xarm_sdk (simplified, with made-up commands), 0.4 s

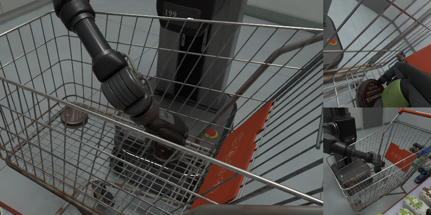R 390 95 456, 0 0 -100, -51 86 0, 46, tips 16 6 114, 17 86 112, 7 50 61, -12 46 57, -25 44 52. Camera 917 255 1017, -73 -26 -63, -39 92 8
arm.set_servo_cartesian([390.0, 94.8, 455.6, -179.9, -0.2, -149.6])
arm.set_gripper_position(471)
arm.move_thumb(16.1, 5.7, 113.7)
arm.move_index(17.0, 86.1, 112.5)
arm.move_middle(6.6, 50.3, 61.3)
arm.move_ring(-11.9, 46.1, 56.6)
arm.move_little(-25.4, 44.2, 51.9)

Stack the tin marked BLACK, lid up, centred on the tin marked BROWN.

arm.set_servo_cartesian([395.3, 76.9, 490.4, -180.0, -0.2, -132.2])
arm.set_gripper_position(316)
arm.move_thumb(17.0, 17.6, 113.9)
arm.move_index(17.2, 76.8, 113.4)
arm.move_middle(6.6, 50.3, 61.2)
arm.move_ring(-12.0, 46.2, 56.3)
arm.move_little(-25.1, 44.2, 52.5)
